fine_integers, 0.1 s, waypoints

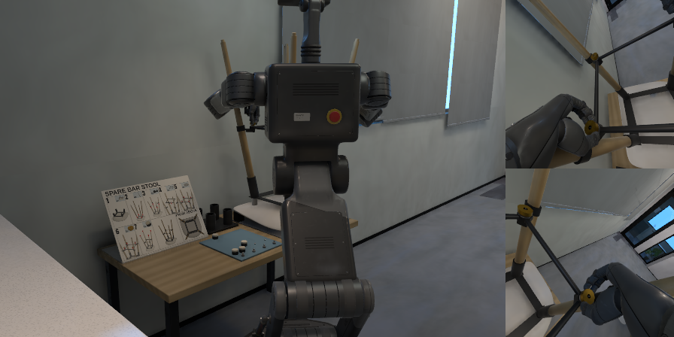R 654 -199 1047, 0 -3 -100, 87 -50 1, 21, tips 15 30 124, 24 65 125, 6 68 125, -10 40 61, -20 39 55. L 685 143 1046, 0 5 -100, -91 40 2, 20, tips 17 -32 123, 23 -66 125, 6 -68 125, -10 -40 61, -21 -39 55. Base. Camera -1428 278 1266, 98 -6 -21, -6 -100 0
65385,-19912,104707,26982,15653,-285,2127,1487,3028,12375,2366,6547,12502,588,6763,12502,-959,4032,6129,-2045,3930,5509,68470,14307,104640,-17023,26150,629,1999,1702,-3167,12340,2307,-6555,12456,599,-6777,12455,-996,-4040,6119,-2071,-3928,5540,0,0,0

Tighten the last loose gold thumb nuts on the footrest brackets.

65443,-19952,104737,28517,12483,-336,700,1439,3221,12329,2365,6498,12457,590,6661,12452,-1010,4032,6238,-2048,3865,5624,68470,14307,104640,-13973,27932,473,617,1704,-3465,12240,2308,-6463,12409,599,-6627,12406,-996,-4090,6225,-2021,-3929,5527,3,-1,7
